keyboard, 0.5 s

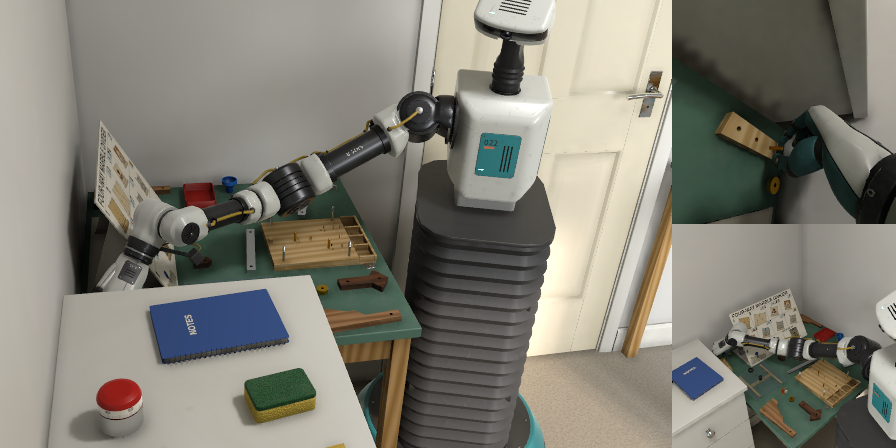R -382 935 1222, -42 91 3, -7 0 -100, 8, tips 15 30 124, 15 62 125, 6 44 75, -10 40 66, -21 39 60. Base. Camera 978, 3 49 87, 100 -6 0

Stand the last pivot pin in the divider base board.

> d1 r1 x8 thumb 0 8 0 index 1 -7 0
